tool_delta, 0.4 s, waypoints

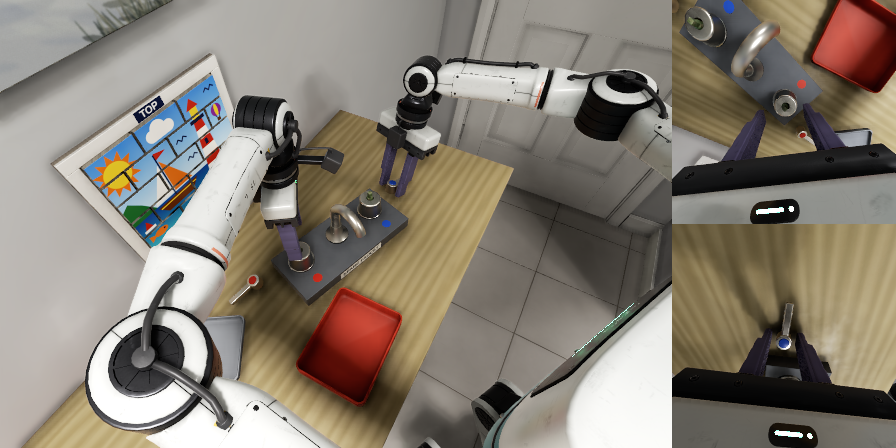R 94 643 577, -17 97 -15, 65 0 -76, 41. L -110 547 374, 0 100 0, 7 0 -100, 65. Base. Camera 660, -5 81 59, 100 6 0

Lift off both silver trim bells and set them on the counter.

R476502446501503517524 L500500500500500500500
